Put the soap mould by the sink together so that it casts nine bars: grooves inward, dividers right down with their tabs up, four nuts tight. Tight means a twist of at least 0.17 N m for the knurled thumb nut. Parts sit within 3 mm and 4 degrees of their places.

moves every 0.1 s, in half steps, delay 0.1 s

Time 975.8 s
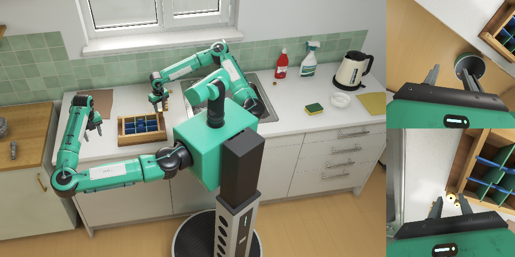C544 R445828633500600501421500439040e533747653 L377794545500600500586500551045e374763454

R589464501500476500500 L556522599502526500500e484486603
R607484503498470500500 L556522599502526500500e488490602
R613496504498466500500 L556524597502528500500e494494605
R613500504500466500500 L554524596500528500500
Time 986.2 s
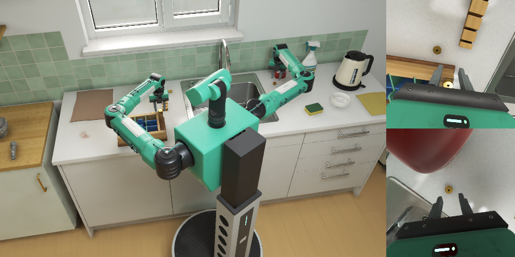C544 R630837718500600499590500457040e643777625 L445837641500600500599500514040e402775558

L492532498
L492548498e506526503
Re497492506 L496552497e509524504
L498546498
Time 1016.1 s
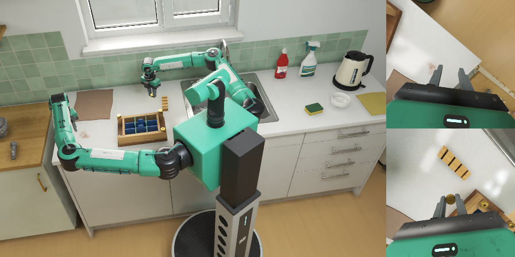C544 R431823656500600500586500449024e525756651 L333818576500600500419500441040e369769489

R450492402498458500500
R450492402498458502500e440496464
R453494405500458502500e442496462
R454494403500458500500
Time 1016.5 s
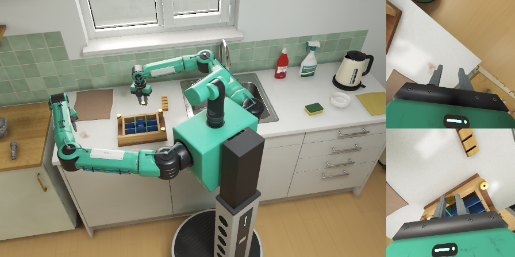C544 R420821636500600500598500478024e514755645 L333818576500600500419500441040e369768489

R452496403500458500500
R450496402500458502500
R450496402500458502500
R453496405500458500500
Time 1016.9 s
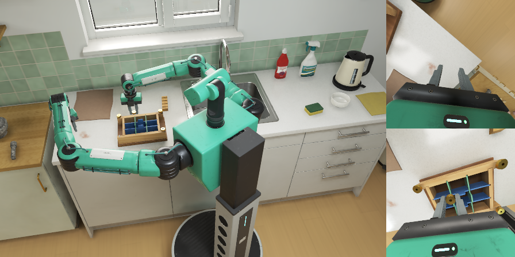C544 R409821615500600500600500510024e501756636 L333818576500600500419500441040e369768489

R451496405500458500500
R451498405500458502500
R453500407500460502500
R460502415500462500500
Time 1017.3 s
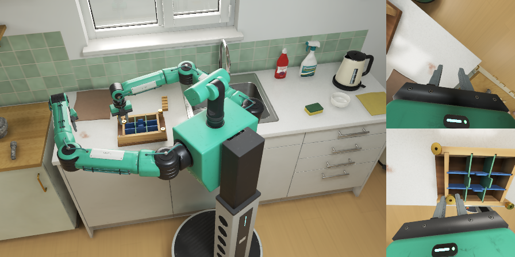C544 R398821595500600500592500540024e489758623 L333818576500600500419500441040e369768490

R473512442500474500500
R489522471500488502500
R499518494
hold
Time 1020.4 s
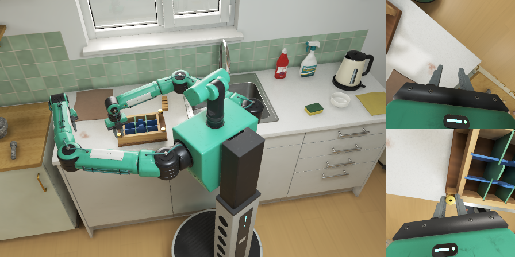C544 R392832584499600500590501543024e481765614 L333818576500600500419500441040e369768490

R504502501498612502500
R504502501500614502500
R504502501500614502500
R504502501500614502500e496492491
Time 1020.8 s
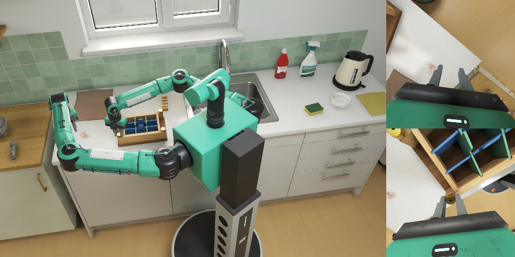C544 R392832584499600500594501465024e481763613 L333818576500600500419500441040e369768490

R504502501500614502500
R504502501500614502500
R504502501500604502500
R504502501500568502500
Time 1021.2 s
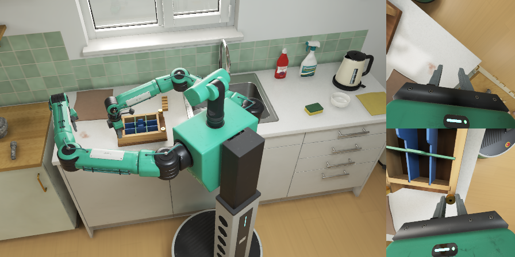C544 R392832584499600500539501408024e481760612 L333818576500600500419500441040e369768490

R504502501500528500500
R504502501500506500500
hold
hold
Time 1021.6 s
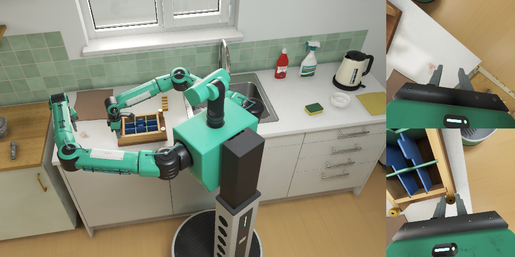C544 R392832584499600500509500400024e481759612 L333818576500600500419500441040e369768490

R504502501500500500516
hold
hold
hold
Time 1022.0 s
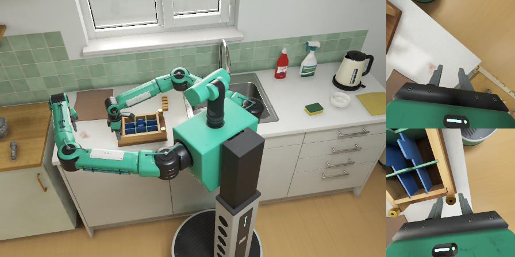C544 R392833584499600500509500400040e481760612 L333818576500600500419500441040e369768490

R504484499
R504460499
R516444511500492500494 L514498501500494500494
R537442530500478500500 L536498503500484500500
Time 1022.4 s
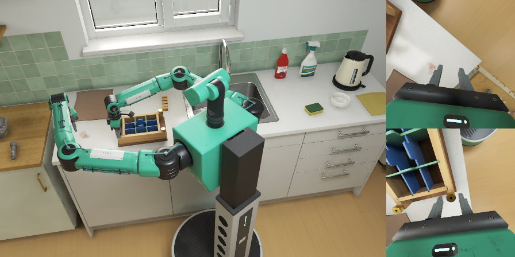C544 R392828584499600500509500400040e481758612 L333818576500600500420500440040e369768490

R561454551500464500500e548464558 L564500508500470500500e500498492
R579476564500452498500 L587500513500458500500e500498492
R590492573500446498500 L603500514500450500500e500502490
R591500575498444498500 L606502513500448500500e500500498
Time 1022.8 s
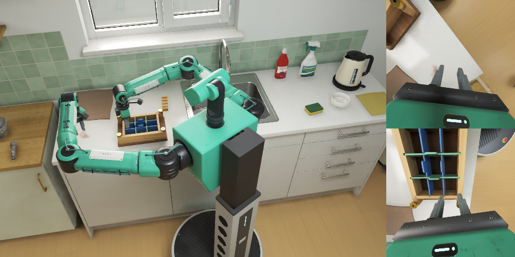C544 R406821595499600501538501407034e491750624 L347819578500600500437500423034e369768487

R589500575498444498500 L606502513500448500500
R589500575498444498500 L606502513500446500500
R587498574500444498500 L606502513500446500500
R589500575500444498500 L608504513500448498500
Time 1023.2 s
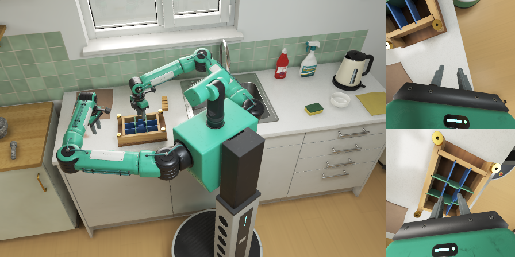C544 R424821611499600500572501430034e509750640 L369819581499600500471500404034e369768487

R590500573500446498500e586506552 L604502512500450498500e503496527
R588498572498448498500e589506546 L600502511500450498500
R575498562498454500500e577508535 L584504510500458500500
R555500543500466500500e555510523 L556510507500472500500
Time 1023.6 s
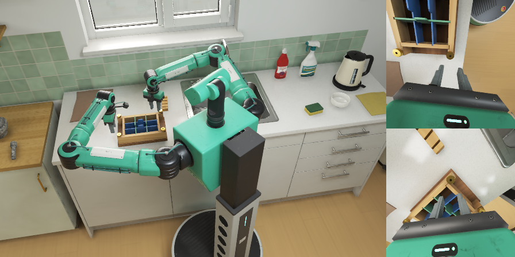C544 R442821627500600500593500463034e528751652 L390820583500600501507501400034e369767491

R530500524500480498500e527502509 L528510503500486498500
Re507502504
R502498498
hold
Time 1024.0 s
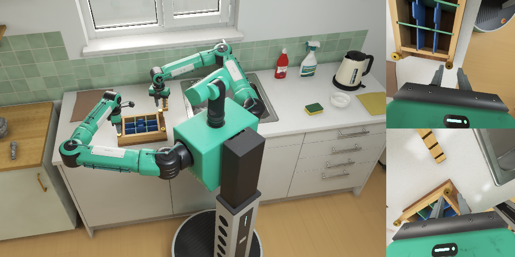C544 R447821632500600500597500475034e536751655 L395822584500600500517500401034e369768494

hold
hold
R497512504502500502500 L496510501498500500497
R491526506 L491526502
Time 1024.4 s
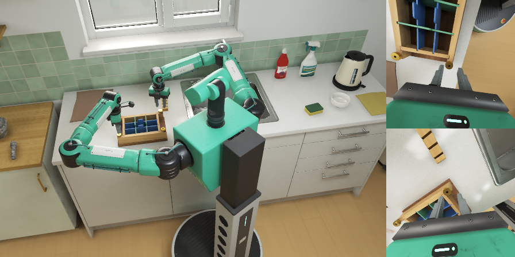C544 R447821632500600500597500475034e536751655 L395822584501600500516500401032e369768494

R491542504 L491542502
R495546503 L496546501
R502540500 L500540500
R504526499502498500500 L502526498500494502500
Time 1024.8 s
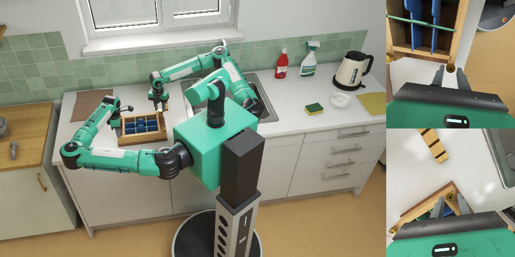C544 R445830633500600500597500475034e534755655 L393831585501600499516499401031e369771494

R504512499502480500500 L504512499500458502500
R502502498500462500500 L504502499500420500500e501496504
R502498500500456500500 L502498498500400500500
R502498500500454500500 L500496500500398502500
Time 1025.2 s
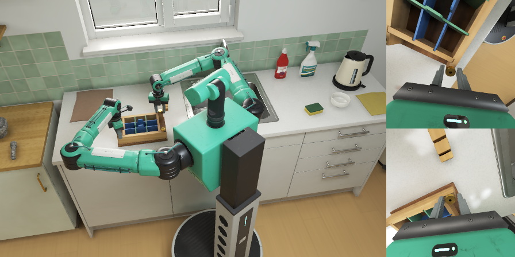C544 R445832633500600501600500493034e534758655 L393834585501600499553499415031e369773494

R502498498500452500500 L502498500500396502500
R502498498500452500500 L502498500500396500500
R502498500500454500500 L502498498500396500500e501496504
R502498500500454500500e496502499 L502498498500396502500
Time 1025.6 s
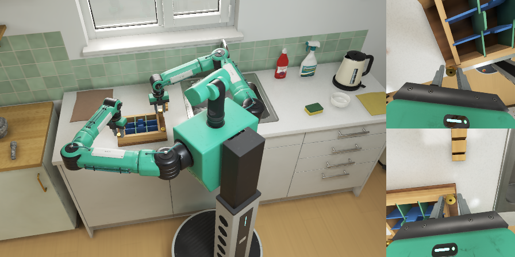C544 R445833633499600501596500527034e534759656 L393834585501600499597499474031e369773495

R502498498500454500500 L504496499500396502500
R502498498500454500500 L504496499500396500500
R504500499500452500500 L502500498500396500500
R502498500500452500500 L502498500500396500500
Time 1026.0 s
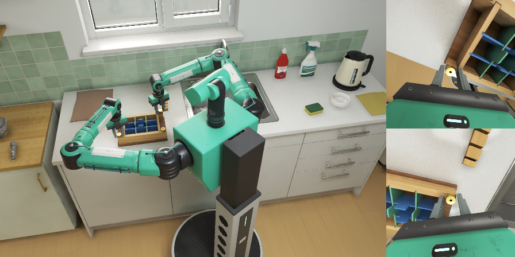C544 R445833633499600501581500558034e534760656 L393834585501600499587500549031e369772495

R502498498500454500500 L502498498500396502500e501502506
R502498498500454498500 L502498498500398502500
R504498499500454498500 L502498498500396502500e501496504
R502500498500454500500e498506500 L502498498500396500500
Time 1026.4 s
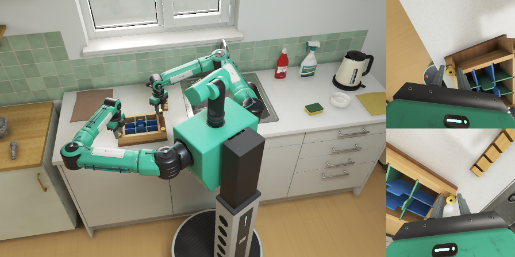C544 R445832633500600501556499583034e534761656 L393834585500600499530501595031e369773495

R502498500500454500500 L502496500502396500500
R502496500500452500500 L502496500502396502500
R502500498500452500500 L502500498500396502500
R502498498500456500500 L504498499500404500500
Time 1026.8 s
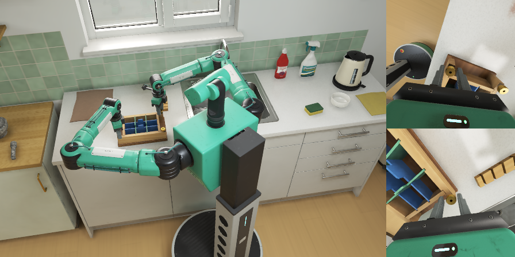C544 R445833633500600501525499597034e534762656 L393834585500600499456501590031e369772495

R502498498500472500500 L502498498500438500500
L502498498500476500500
hold
hold
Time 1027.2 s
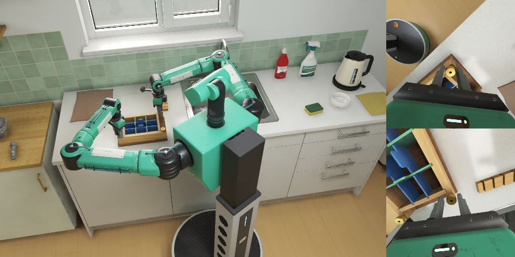C544 R445832633500600501508499600034e534762656 L393834585501600499426501568031e369773494

R504498501500500500478 L502498500500500500481
hold
hold
hold
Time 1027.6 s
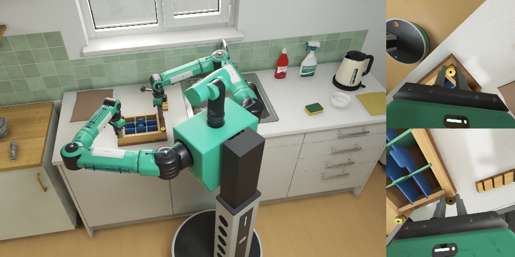C544 R445832633500600501508499600024e534762656 L393834585501600499426501567024e369773495

R502498498500508500500 L502498498500508502500e501496506
R502498498500546500500 L502498498500546500500e501496506
R502498498500586502500 L502498498500586500500
R502498498500606502500 L502498498500606500500
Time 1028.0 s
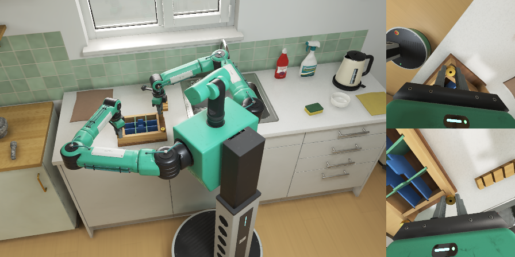C544 R445832633500600501530499595024e534762656 L393834585501600499443501582023e369772495

R502498498500610502500e494492497 L502498498500612498500e504498503
R502498498500612502500 L502498498500612498500
R502498498500612502500 L502498498500612500500
R502498498500612502500 L502498498500610500500
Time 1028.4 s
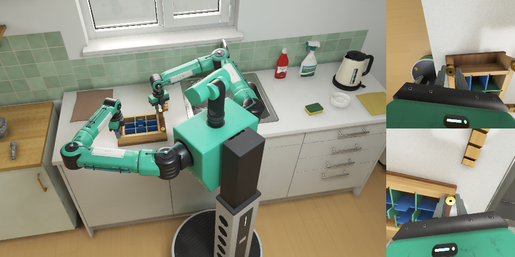C544 R445833633500600501590500544024e534760656 L393834585500600499520501598023e369772495

R502498498500612502500e494488497 L502498500500612498500e504498503
R502498498502610502500 L502498500500610498500
R502498498502610502500 L502496500500610500500
R502498498500610502500 L502496500500610500500
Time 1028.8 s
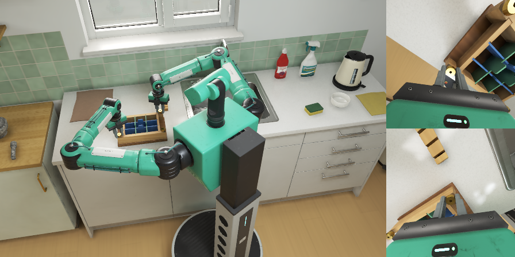C544 R445833633500600501594500465024e533757655 L393834585500600499585500553023e369772495

R502498498500612502500e495486495 L502496500500612498500e499498504
R502498498502612502500 L502496500500612498500
R502498498502610502500 L502496498500610498500
R502498498502612502500 L502496498500612498500e501502506
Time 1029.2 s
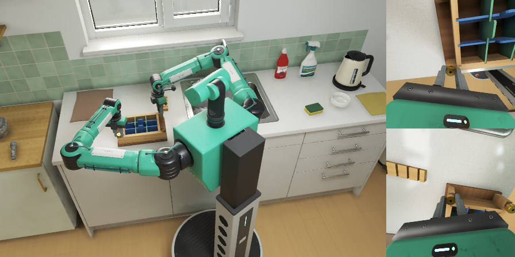C544 R445833633500600500539500408024e533754654 L393834585500600499597499475023e369773495

R502498498502610502500 L504496499500612498500
R502498498502610502500 L504496499500610500500
R502498500502612500500e491484492 L504496499500612500500e501498506
R502498500500612500500 L504496499500610498500
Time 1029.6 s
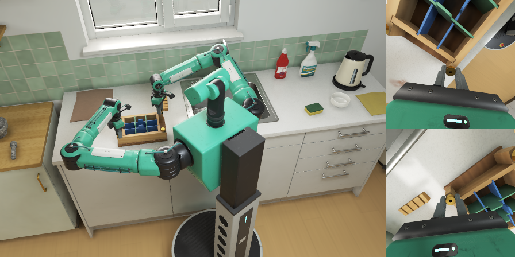C544 R445833633499600501460500408024e533752654 L393834585500600499548499412023e369773494

R502498500500612502500 L504496499500612498500
R502496500502612502500 L504496499500612498500e501502506
R502496500502610500500 L504496499500610500500
R502496500500610502500e492480490 L504496499500610500500
